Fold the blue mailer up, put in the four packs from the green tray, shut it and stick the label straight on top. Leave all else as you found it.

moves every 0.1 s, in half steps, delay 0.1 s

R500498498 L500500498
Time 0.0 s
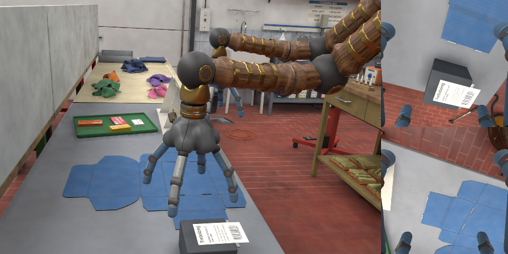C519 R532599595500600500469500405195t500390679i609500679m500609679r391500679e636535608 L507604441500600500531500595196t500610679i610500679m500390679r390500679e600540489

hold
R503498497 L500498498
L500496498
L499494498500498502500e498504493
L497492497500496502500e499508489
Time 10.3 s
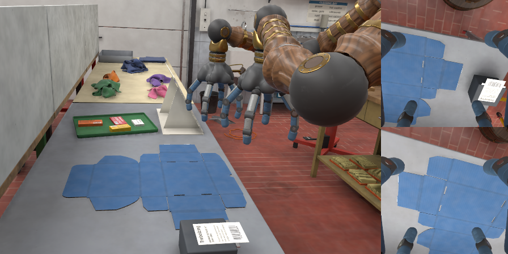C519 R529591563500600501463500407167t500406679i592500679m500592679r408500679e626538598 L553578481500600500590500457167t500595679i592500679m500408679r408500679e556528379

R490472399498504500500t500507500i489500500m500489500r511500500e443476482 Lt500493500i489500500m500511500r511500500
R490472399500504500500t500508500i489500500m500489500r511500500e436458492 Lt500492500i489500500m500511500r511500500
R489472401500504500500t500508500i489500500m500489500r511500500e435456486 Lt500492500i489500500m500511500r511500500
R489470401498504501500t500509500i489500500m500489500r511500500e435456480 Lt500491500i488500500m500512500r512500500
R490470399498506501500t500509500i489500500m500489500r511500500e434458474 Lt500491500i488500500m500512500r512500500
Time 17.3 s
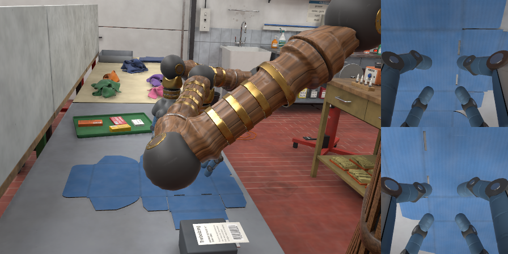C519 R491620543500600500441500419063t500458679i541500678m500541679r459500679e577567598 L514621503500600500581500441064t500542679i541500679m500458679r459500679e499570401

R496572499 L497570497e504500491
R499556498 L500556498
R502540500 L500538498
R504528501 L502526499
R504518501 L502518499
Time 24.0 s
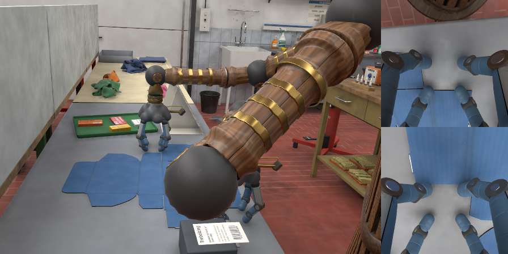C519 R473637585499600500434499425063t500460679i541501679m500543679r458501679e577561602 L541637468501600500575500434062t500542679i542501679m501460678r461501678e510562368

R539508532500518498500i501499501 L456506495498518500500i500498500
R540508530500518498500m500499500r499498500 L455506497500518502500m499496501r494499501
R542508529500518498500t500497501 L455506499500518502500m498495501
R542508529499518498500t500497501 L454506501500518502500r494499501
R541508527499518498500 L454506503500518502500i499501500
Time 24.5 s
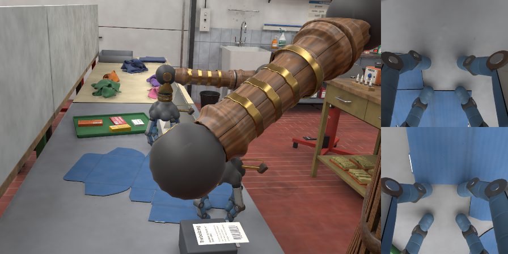C519 R482637593499600500423500436064t500459679i541501679m500543679r459500679e587566607 L530637467501600500563500423063t500541679i542499679m500459679r459500679e505552367

R541508527500520498500i502498500e534512512 L454506503500518500500
R543508525500520498500t500496501m500499500 L453506505502518500500t500501499e478466505
R544508523500518498500 L453506505501518502500m499495501
R542508521500518500500 L453506507500518502500m500495502
R543508519500518500500t500496501m499499500 L452506509500518500500
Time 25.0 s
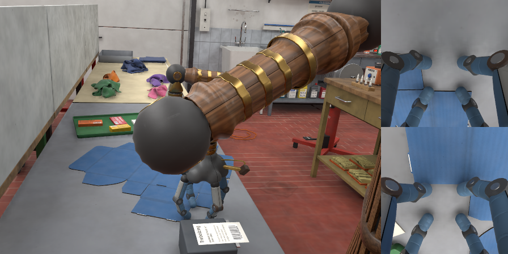C519 R493637601500600500412500452064t500458679i542499678m500542679r458499679e597570610 L516637468500600500548500412064t500542678i541500679m500459678r458500678e499544368

R541508518500516498500t500496501i502500501r499500501 L454506511500516500500t500499501r497499502
R540508514499516498500r499501500 L458506512500516500500
R534508512499514498500 L463506509500514502500
R529508509500512498500 L469506509500512502500i501499500
R523508506500510500500 L477506509500508500500m498495502
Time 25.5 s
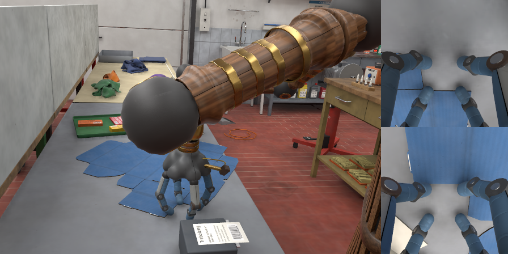C519 R502637605500600500407500464064t500458679i542500679m500541679r459501679e606574611 L506637470500600500535500406063t500541679i541500679m501459679r459500679e494538371

R517508504500506500500r499499501 L482506506500506500500t500501500i501499501r496498502
R512508503500504498500
Li500501500r495498502
L498508501i499500500m498495502
Rt500498501
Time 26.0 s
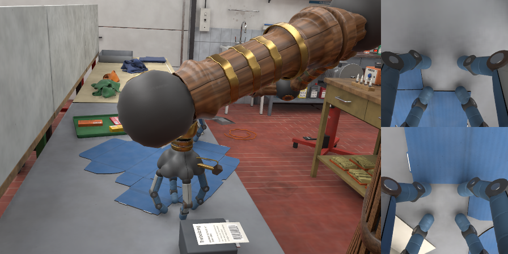C519 R505637606500600500405500470064t500457679i542501679m500541679r458501679e609576611 L502637471500600500530500405065t500542679i542500679m500458679r459500679e493536372

Li499500500
R512508501500504500500t500499501m500501500 L491508502500504500500
R518508500500506500500i501498501 L484508500500506500500t500499500r495498501
R521508499498506500500 L484508500500506500500
R517508496498506500500m501500500r499498500 L485508501498506500500
R511508497 L489506501r495499501
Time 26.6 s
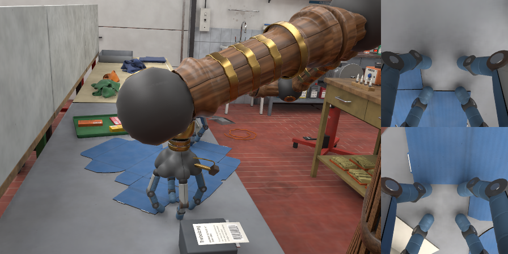C519 R508637606500600500404500473064t500459679i541500679m500542679r458501679e612577611 L500637471500600500526500404064t500541679i542500679m501458679r458499679e493535372

R507508498500502498500i502499501
Ri503499501 L498508500500500500500m497495501
Rt500497501m499500500 Lt500501500
R504504499r500499501 L500504500t500501500m496495501r497500501
R503488503e498492508 L501488496
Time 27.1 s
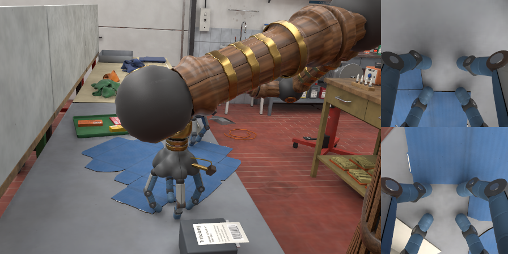C519 R509637606500600500403500475064t500459679i541500679m500542679r458499679e612578610 L498637471500600500525500403064t500541679i542500679m500457679r457499679e492535372

R500472500e495486511 L505470497500498502500
R495474464t500501500i500501500r500501500e484494498 L526470521509492506500m501501500r501501500
R489488421t500502499m501500500 L544480546518484513500m503504499r503501499
R485498404500498500500i499501499r501501499 L556488559520478517500
R483500403 L557488563522478518500r503500499
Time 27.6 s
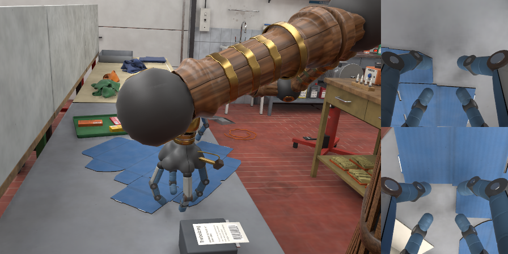C519 R507633598500600500403500475065t500457680i543500680m500542679r458499680e610577610 L503632476495600506531508405067t500542679i541500679m498455680r456500679e494537371

R483502403500498500500 L557488568522478518500e516574535
R483504403 L561490571522478518500r501500500e515578549
R483504403500498500500 L562490573522478518500
R485506410e464504472 L560490573520478517500
R491514446498498501500 L559492570520480517500
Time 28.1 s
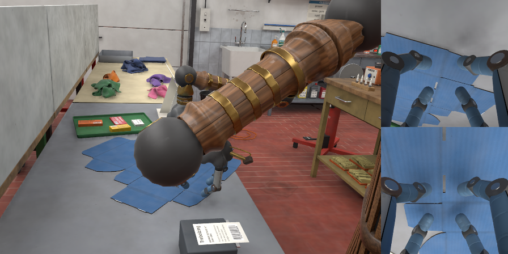C519 R502633571501600501404501473064t500458679i542500679m500542679r459499679e600581601 L518629495476594523547532418065t500542679i541500679m500458679r458500679e499558382

R498524483 L557494568522480518500
R504526501 L554496565522478518500
R503526503 L553498562522478518500
R503528503500500500500i499500501r499500501 L547500559522478518500
Rt500502500i497500500m500497500r503500500 L542502554520478517500
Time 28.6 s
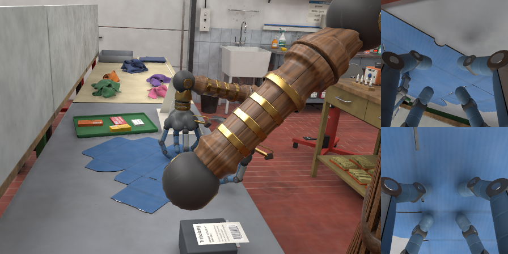C519 R500636564500600500404500472064t500459678i542500678m500542678r459500678e597582598 L532626514456583534556555438065t500542679i541500679m500458679r458500679e509581402

Rt500506498i490500497m500490497r510500497 L539502549520480517500
Rt500511496i484500494m500483494r516500494 L538504546522480518500
R502528500t500512496i483500494m499482494r517500494 L535504544522478518500
Rt500509498i491500497m499490497r509500497 L532504537518480517500
Rt500491505i513500505m500514505r486500505 L519504521512490511500
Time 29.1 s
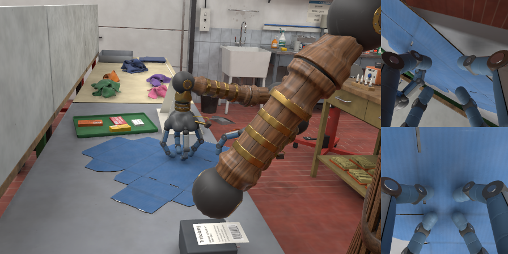C519 R501637565502600500404502473042t500466674i529500673m500528673r472500673e597582598 L542626528436567538556574464065t500542679i541500679m500458679r458500679e524596420

Rt500487507m500518507r483500506
Rt500485507i516500506m500519507r483500506
Rt500485507i514500506m500517507r485500506
Rt500485506i513500505m500517506r486501505
Rt500484506i514501505m500517506r486501505
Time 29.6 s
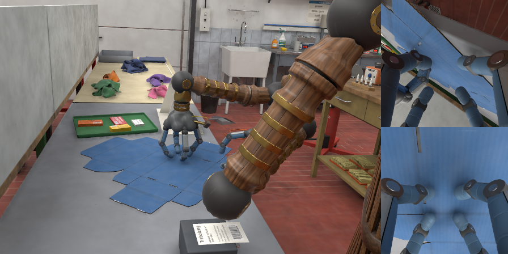C519 R500637564501600500404501472051t500464676i535499676m500535676r464499676e596581598 L544626530431562538554579470065t500542679i541500679m500458679r458500679e528599423

Rt500484506i514501505m500518506r486501505
Rt500483506i514501505m500517506r486501505 L500500502
Rt500483505i514501504m500517505r487501504
Rt500483505m500517504r487501504
Rt500483505i513501504
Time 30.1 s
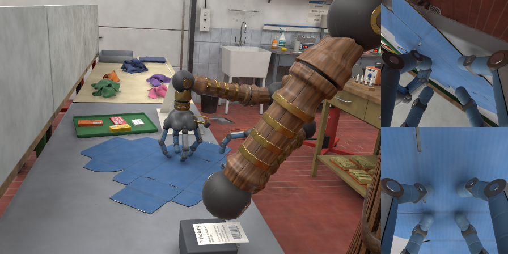C519 R500636564500600500404500472059t500461678i540500678m500540678r459500678e597582598 L544627531431562539554579470065t500542679i541500679m500458679r458500679e528599424

Rt500483505m500516504
Ri512501504 L496506499
R506530499t500483504r489501503 L488520497
Rm500512503 L486524499e485492494
L489512503
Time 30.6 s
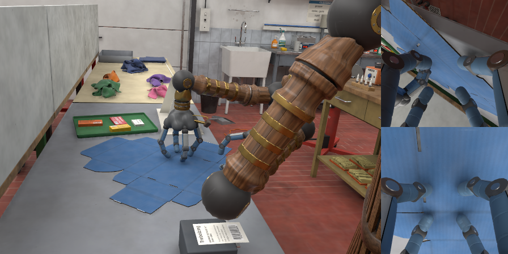C519 R500636564500600500404500472067t500458679i543500679m500545679r457500679e597582598 L543629530431562538554579470065t500542679i541500679m500458679r458500679e528598423

Ri510500503m500510503 L490502506
Rm500509503r491501503 L484500508
Rt500487503 L484498508
Rt500488503m500508503 L484500508t500502501
Rt500489503m500507503r492500502 Lt500500501
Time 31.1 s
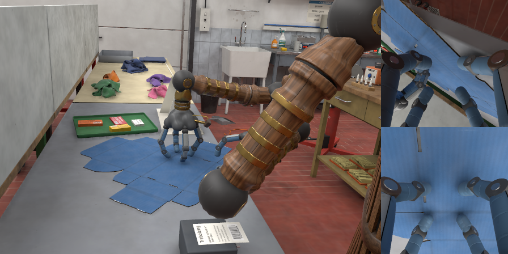C519 R500636564500600500404500472069t500456679i543501679m500545679r456501679e597582598 L541630531432563538555578469065t500542678i541500679m500458679r458500679e526598422

Rt500490503m500506503r493500502 L486502507503498505500
Ri509499503 L486498507504498507500t500499501
Rt500491502m500505502r494500502 L488496507504500509500t500498501
Rt500492502 L486490507504500509500t500496500
Rt500493502i508499502m500504502r495500502 L484484506506498510500
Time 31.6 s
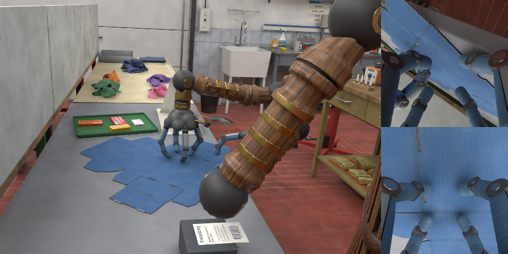C519 R500636564499600500404500472069t500456679i543500679m500545680r456500679e597582598 L540629532432563538555578469069t500546680i541500679m500458679r458500679e526598423

Rt500494502 L481478510t500491498
Rm500503502r496500502 L476468513506500510500t500487497
Rt500495502m500502502 L469464515t500485497
Ri507499503m501501502 L462464520505498505500t500483496
Rt500496502m502500501r498499501 L455466524t500481495
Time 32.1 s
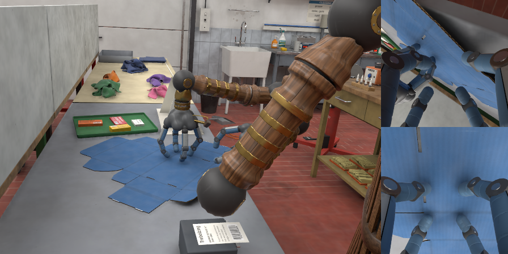C519 R499636565499600501404499472070t500456679i543501679m498546680r455501680e597582598 L538622533431561539553579469074t500551681i541500679m500458679r458500679e525597424

Rm504498501r500498501 L448468526505498505500t500481495
Ri507498502m505497500r501497500 L440478526t500488497
Rt500497502i506497502m505496500r502497500 L441486521503498505500t500500501
Rm506495500r503497500 L451488508t500508502
Rt500498501m506495500r504497500 L451494496500500500500t500510503e473480477
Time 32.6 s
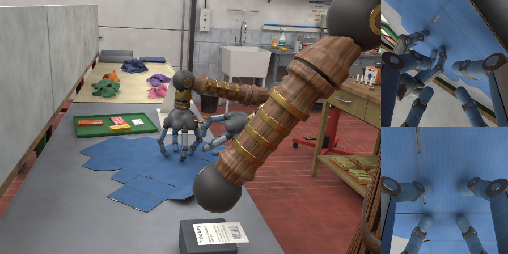C519 R499636565499600500404499473071t500456679i543501679m497546680r454501680e597582598 L525614538431561538554579470054t500531676i541500679m500458679r458500679e523596425

Rt500499501m507494499r504497499 L450504484t500508502
Rm507493499r504498499 L449514473500500498500
Rt500499501i505497502m506493499 L450516467499500496500
Rm504495499 L447512466
Ri504495502m503496499 L445510472499502498500
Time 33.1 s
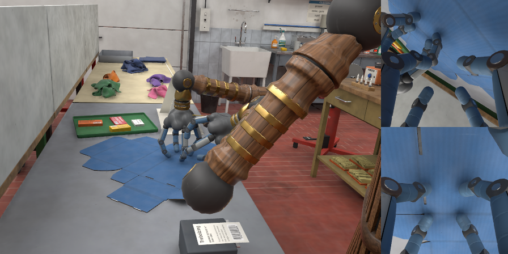C519 R499636565500600500404500473065t500457679i543502679m502542679r457500679e597581598 L512616533432563538555578470064t500541679i541500679m500458679r458500679e516590414

Rt500499501r504498500 L448512479499500498500
Rm499499500 L451516488497500495500e484480473
Ri504494502m497502500 L457520500e485484486
Ri504493502m496503500r505498499 L483504496499500498500
L523474483497500495500
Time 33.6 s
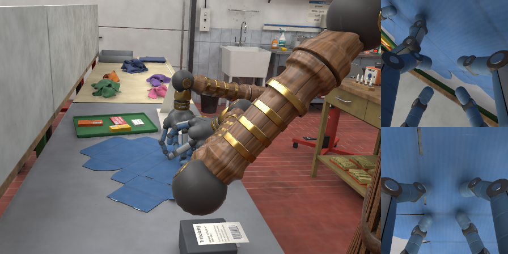C519 R500636565500600501404500473061t500458679i543502679m503538678r456500679e597581598 L497621529434565537557576468064t500541679i541500679m500458679r458500679e512584405

Ri503493502 L551460469498500493500
Ri503492503m499502501r504499500 L564470464498500493500
Rt500499501 L569488463495500495500e511508499
L567508463494498492500e511510499
Ri505492502m500502501r500501500 L550516471
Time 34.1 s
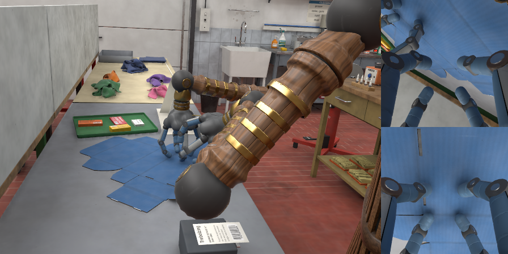C519 R500636565501600500404501472062t500459679i541501679m500541678r461499678e597581598 L510614521438569536560572466064t500541679i541500679m500458679r458500679e514585402

L526510488
hold
Rt500498501m501503502r499501501
Rr498501501 L500500500
Ri506493503r497502501 L520504509
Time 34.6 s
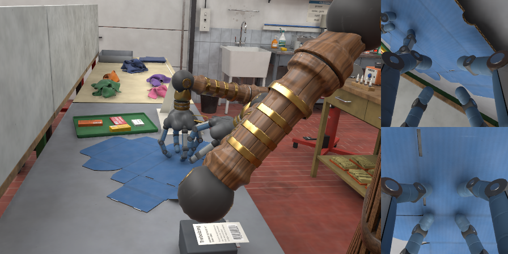C519 R500636565501600500404500473062t500459679i541500679m500541678r461499678e597581598 L517617517439572534563570465064t500541679i541500679m500458679r458500679e515587402

L553512526
Rm501504502r496502501 L577520539501502502500
L584524543
Rr496502502 L574528543501502504500
Rr495502502 L557530543
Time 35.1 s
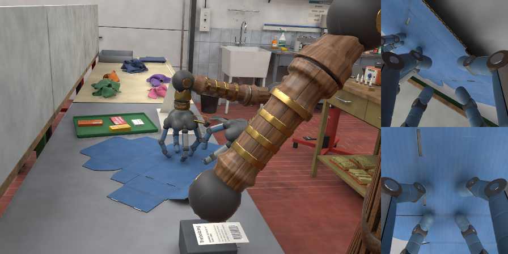C519 R500636565500600499404500473062t500459679i541499679m500541678r460499678e597582598 L531620525439571535562571465064t500541679i541500679m500458679r458500679e522594414

Ri507494503m501504502 L537524532
Rm501505502 L517512514
Rt500497501i507495502r494502502
Rm502505502
Rr493502502
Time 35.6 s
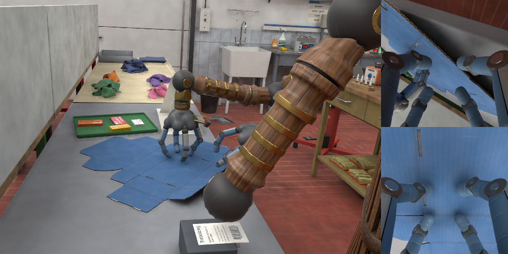C519 R500636565500600499404500473062t500459678i541499679m500541679r460500678e597582598 L540625532438570535560572465064t500541679i541500679m500458679r458500679e529599422

hold
Rt500497502i507496503m502506502r492502502 L500502500502500500500
R500530498 L496514501503500505500
R496530499i508496503 L489526503504500507500
R494530501m502506503r492502503 L479522511503500505500
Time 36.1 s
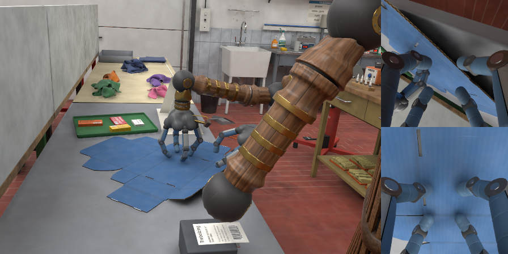C519 R500636565500600500404500473062t500459678i541499678m500541678r459500678e597582598 L539627532437568536559573466064t500541679i541500679m500458679r458500679e528599421

R491530502i508498503m502507503 L469504517503500505500
R491530504 L474480514503502505500
R490530506t500500501i508501503m501509503 L481460512503502505500
Rm500510503r492504503 L479452511
Rt500502500m499511504 L470454513503500503500e487490511
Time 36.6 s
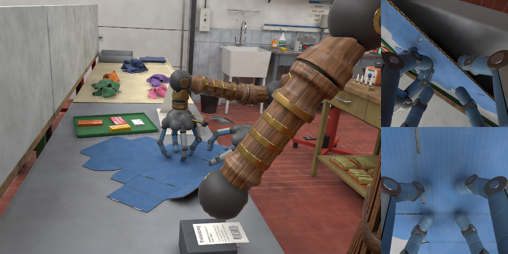C519 R498636565502600500404502473064t500455680i543494679m502539678r459499678e594580598 L533625535433564538555577468066t500543679i541500679m500458679r458500679e526597421

R495530503t500503500i506503503 L461460515503500505500t500496499
Ri505504503m498512504r492504503 L455466516t500494498
Rt500502500i505505503 L450476510t500492498
Rt500502500i505506503r492504503 L444486503t500491497
Ri505505503m499511504 L441498490t500491497
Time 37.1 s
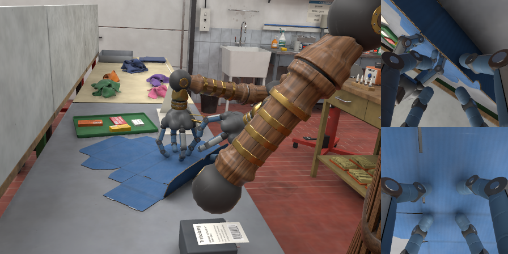C519 R498636565501600500404501473063t500458679i543497679m501540678r458500679e594580598 L524615539432562539554578468070t500547680i541500679m500458679r458500679e522595423

Rm500511503 L438508476t500493498
Ri505505502 L438514468500500498500t500495499
Rr493503503 L436516466499500498500e472470446
L437518472497500497500t500499500e475470453
Rt500499500i505505502 L437520478t500501500e481476460
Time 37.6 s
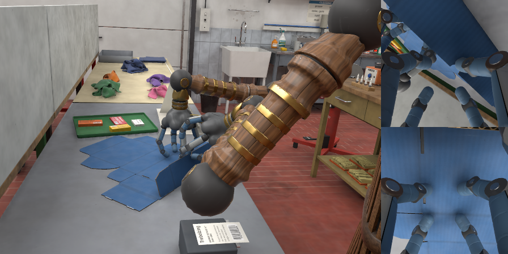C519 R498636565500600500404500473063t500459679i542499679m500542679r458501679e595581598 L507616533433563539555578468060t500537677i541500679m500458679r458500679e515589411

Rr493502503 L443524490499500498500t500502501e486482472
L457522498497500495500t500503501
Ri504505502 L495494488t500504502
L529470474497498497500t500506503
Rt500498500r494502503 L554470466497500495500t500506503
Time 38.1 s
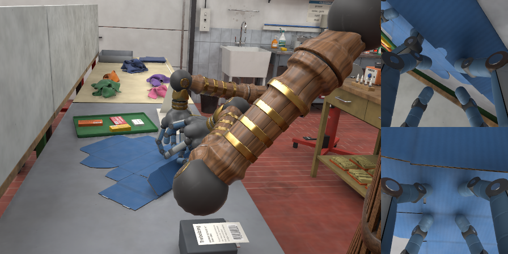C519 R497636565500600500404500473063t500460679i543501679m499543679r458500679e595580598 L496619529435566538558575467060t500537677i541500679m500458679r458500679e512584404

Rm502509503 L567482461495500495500t500505502e508506492
Rt500497501 L569504461495498495500e512508493
Rt500498501 L562518464494498492500e515510491
Rm502509503 L539516477t500499499
Rm503508503
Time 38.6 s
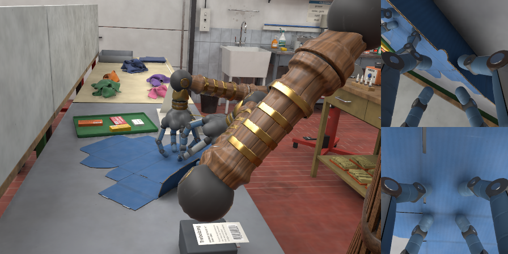C519 R497636565499600500404499472064t500459678i543500679m499543679r458500679e595581598 L513616519439571535562570465067t500544680i541500679m500458679r458500679e515586401

Ri503503502
L502502500
Rt500498501
Ri502503502
R502520499i502503502m504508503 L495490488502508500500
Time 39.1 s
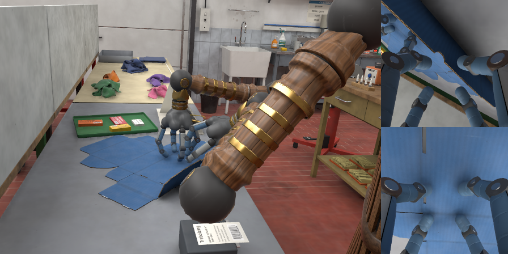C519 R497636565499600500404499473064t500459679i543500679m499543679r458500679e595580598 L515617518440572534562570464065t500542679i541500679m500458679r458500679e516586401

R502502499i502503502m504507503 L483474469502524500500
R482484489t500498501i502503502r494501503 L472466454502534500500
R447468471t500501500 L464466452504536499500
R424460457i498498499m499497499r502499499e412450482 L455472456504538499500
R419460451500498500500i497497498m498494497r505498497 L447476462504538501500
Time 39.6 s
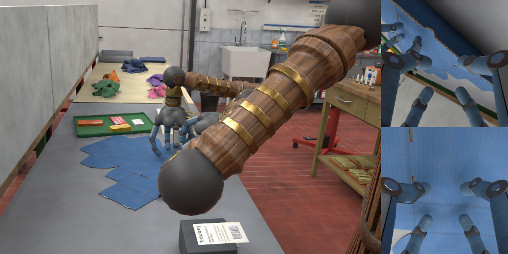C519 R489632561500600500404500472072t500457679i545503681m503549682r453502682e589578597 L507610510450571550551571452065t500542679i541500679m500458679r458500679e508570381

R418460455m497493497 L440482469504538501500
R418460457500498502500 L431486473504538499500e475344426
R420460458r501500500 L423490477504538499500
R420462458r501500500 L416492481504538499500
R418462457 L411494484504538499500
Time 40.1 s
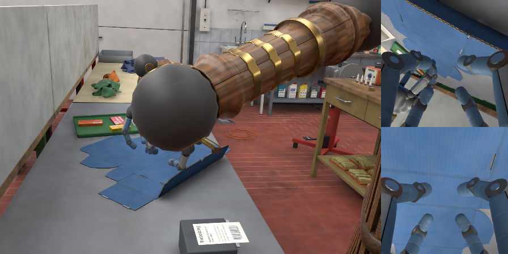C519 R466621548501600500404501471064t500458679i542500679m500542679r457500679e565563587 L489606503469568566531573439065t500542679i541500679m500458679r458500679e501531359

R418460457 L407494485504538501500
R420460458501498504500 L402496488504538501500
R420460458 L397496491504538501500
R440468469 L395496493504538501500
R472484487 L393494492504538501500e454420620
